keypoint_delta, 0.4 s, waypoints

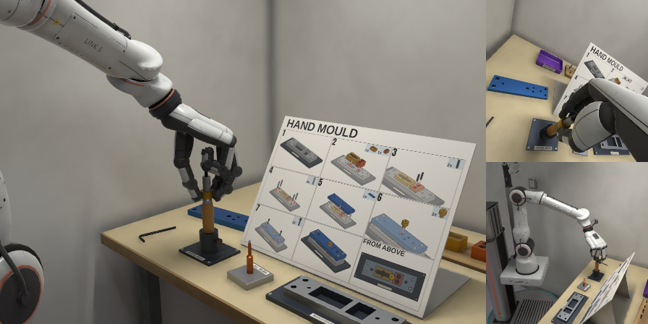R -82 328 979, -1 100 -1, 93 1 38, 18, tips 22 46 176, 34 85 178, 8 85 177, -14 59 81, -31 59 73. Base. Camera 466, -1 26 96, 100 2 0

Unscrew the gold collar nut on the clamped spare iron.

R500499499520500500482499506t500515496i499494498m500494497r499502499l500501500 B501500500
